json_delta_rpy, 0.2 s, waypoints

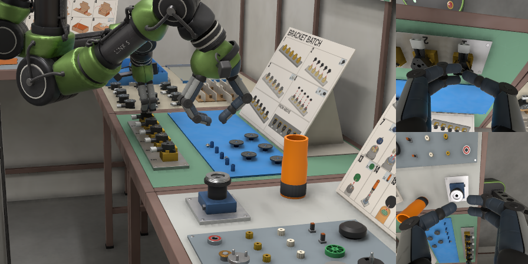R 332 -400 991, -1 0 -100, -100 -2 1, 17, tips 0 -17 129, 12 16 130, -12 16 131. L 324 247 849, 11 0 -99, 0 100 0, 0, tips 0 9 128, 12 -9 130, -12 -9 130. Base. Camera 13 -1514 1311, 24 93 -28, 97 -25 2

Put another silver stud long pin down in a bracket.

{"right": {"position": {"x": -0.3, "y": 0.0, "z": 0.1}, "thumb": {"thumb_x": 0.0, "thumb_y": -0.1, "thumb_z": -0.1}, "index": {"index_x": 0.0, "index_y": -0.7, "index_z": 0.6}, "middle": {"middle_x": 0.0, "middle_y": 0.1, "middle_z": -0.1}}, "left": {"position": {"x": -0.5, "y": 0.4, "z": 6.6}, "rotation": {"roll": 0.9, "pitch": -9.9, "yaw": -0.1}, "grip": 0.14, "thumb": {"thumb_x": 0.0, "thumb_y": 8.3, "thumb_z": 1.1}, "index": {"index_x": 0.0, "index_y": -8.1, "index_z": 0.2}, "middle": {"middle_x": 0.0, "middle_y": -7.3, "middle_z": 1.0}}, "base": {"forward": 0.1, "left": 0.0, "turn_left": 0.0}}
